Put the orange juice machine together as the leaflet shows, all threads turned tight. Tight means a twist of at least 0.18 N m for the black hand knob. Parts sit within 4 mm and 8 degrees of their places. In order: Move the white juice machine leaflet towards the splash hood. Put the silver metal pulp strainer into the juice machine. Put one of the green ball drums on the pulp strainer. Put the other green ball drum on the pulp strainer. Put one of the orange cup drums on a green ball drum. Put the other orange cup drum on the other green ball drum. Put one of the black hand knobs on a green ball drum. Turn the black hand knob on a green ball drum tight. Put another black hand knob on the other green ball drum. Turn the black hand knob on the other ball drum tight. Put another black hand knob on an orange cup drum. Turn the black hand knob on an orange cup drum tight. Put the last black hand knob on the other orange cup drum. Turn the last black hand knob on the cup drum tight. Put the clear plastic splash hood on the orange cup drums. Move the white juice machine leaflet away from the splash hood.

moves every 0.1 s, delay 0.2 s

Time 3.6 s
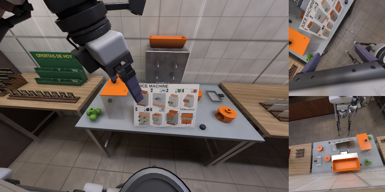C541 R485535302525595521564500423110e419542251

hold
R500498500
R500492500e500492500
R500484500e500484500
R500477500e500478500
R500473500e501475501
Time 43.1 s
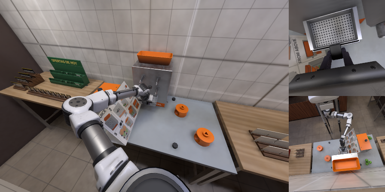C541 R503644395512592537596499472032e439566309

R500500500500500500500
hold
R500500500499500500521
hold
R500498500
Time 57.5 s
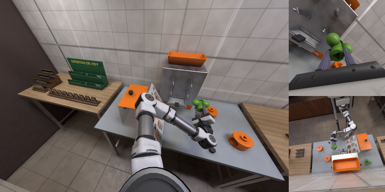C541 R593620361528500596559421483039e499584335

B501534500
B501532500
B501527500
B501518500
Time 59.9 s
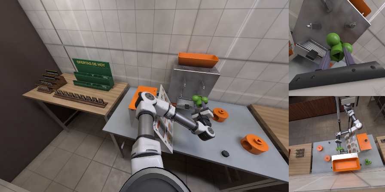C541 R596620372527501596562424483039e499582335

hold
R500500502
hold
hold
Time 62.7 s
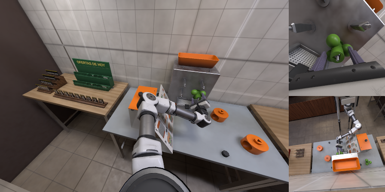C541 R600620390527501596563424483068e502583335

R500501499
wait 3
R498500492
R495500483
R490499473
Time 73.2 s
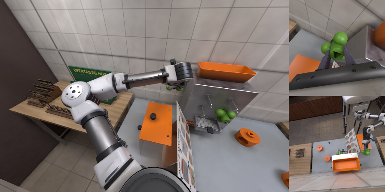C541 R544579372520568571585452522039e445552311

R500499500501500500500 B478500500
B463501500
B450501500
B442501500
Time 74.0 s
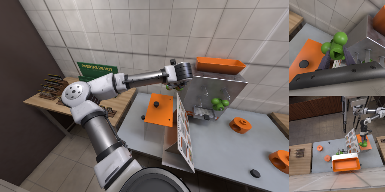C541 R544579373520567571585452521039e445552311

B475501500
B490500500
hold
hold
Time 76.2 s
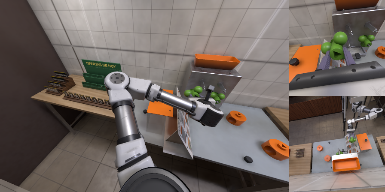C541 R576595358525532592597495476039e481552329

R529540505519504517500
R527540505519503517500
R522533504516502514500
R516523503511501510500
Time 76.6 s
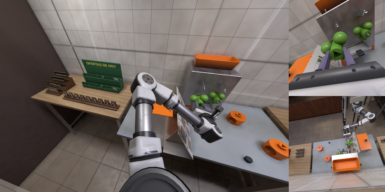C541 R589611360526511596592527472039e505559334

R508512502506500505500
R502504501502500502500
hold
hold
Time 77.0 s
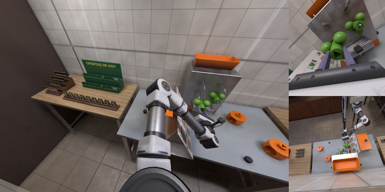C541 R594620361526500597588542476039e514563334

hold
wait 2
R499499501
hold
R500499500
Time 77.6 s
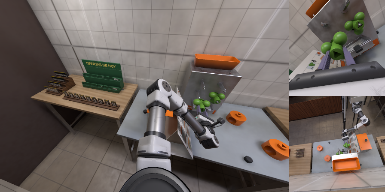C541 R594620361526501596587542476039e514563334

hold
hold
R501500503
R503500508501500501500
R504500511
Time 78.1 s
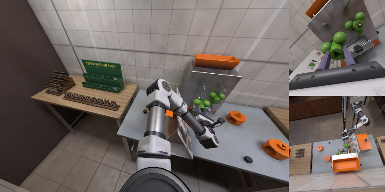C541 R594620361526501596587542476039e514563334

R504500510
R503500510
R502500510
R502500510
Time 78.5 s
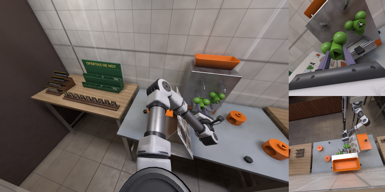C541 R596620365526501596587543476039e514563334

R502499509
R503499509
R503499510
R503499510
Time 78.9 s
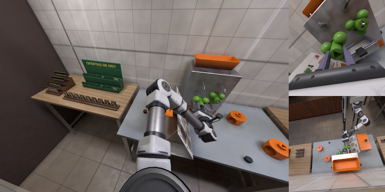C541 R597620370526501596587543476039e514563334

R503500509
R502499507
hold
R500499501
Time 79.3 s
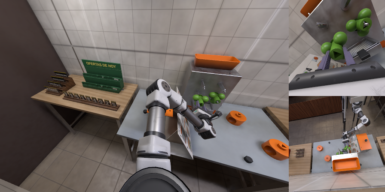C541 R598620374526501596587543476039e514563334

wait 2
R501500504
R504500513
R506499520
R506499522
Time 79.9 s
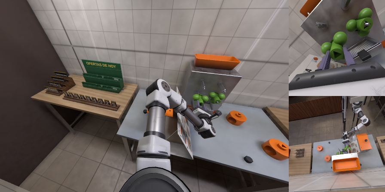C541 R598620375526501596587543476039e514564334

R506499521
R505499521
R505499518
R503499512
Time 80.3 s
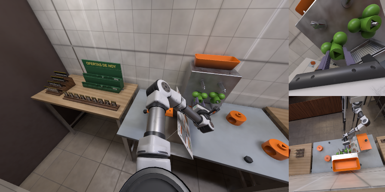C541 R601620384526501596587543476039e514565334

R502499507
R501500506
R501500505
hold
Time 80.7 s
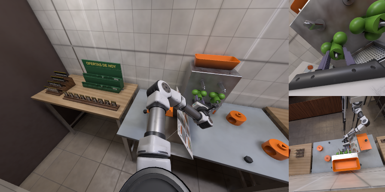C541 R602620389526501596587543476039e514565334

hold
R500500503500500500529
R500500502
R500500501
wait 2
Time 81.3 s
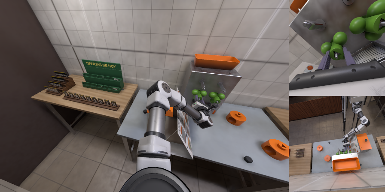C541 R602620389526501596587543476039e514565334

hold
R500500500
hold
hold
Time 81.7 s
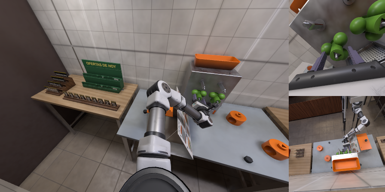C541 R602620389526501596587543476068e514565334

R498500492
R495500483
R492500473
R492500466499500500503
R498501458492502499500e497492499
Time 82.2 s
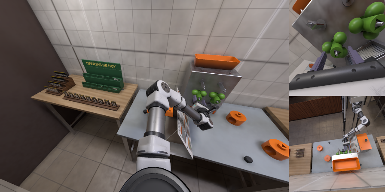C541 R600620383526501596587543476068e513565334

R506502454484503498500
R518507455477504497500
R528515458474504496503
R536520461472504496500
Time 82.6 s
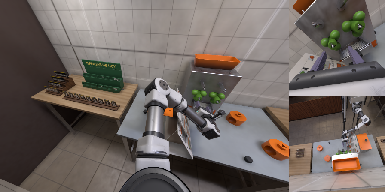C541 R601621367529515594587537467071e512562334

R538522463471503497500
R539522466471502497500
R539524467471501498500
R539526469471500499500e522518497
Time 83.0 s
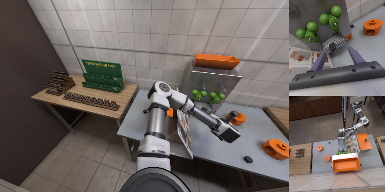C541 R616629352535549580586516452071e515567334

R540527471471500499500
R540527473471499499500
R537528475472498500500
R530524480477498501500
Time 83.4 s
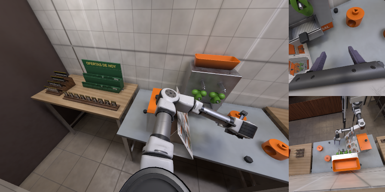C541 R634641338536579550587491451071e527578332

R522518486483499501500
R511509493491500501500
R504503498497500500500
hold
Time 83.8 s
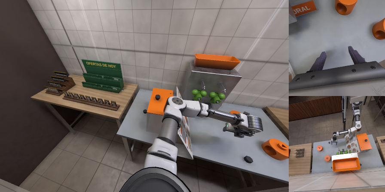C541 R644649332534590529588481457071e535585329

hold
R499500500
B500497500
B500493500
B500487500
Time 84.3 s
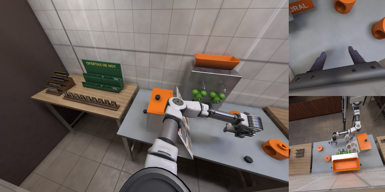C541 R644649332534589529588481457071e535586329

B500482500
B500476500
B500472500
B499468500
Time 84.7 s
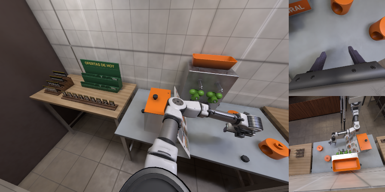C541 R644649332534589529588481457071e535586329

B499464500
B499461500
B499459500
B499457500
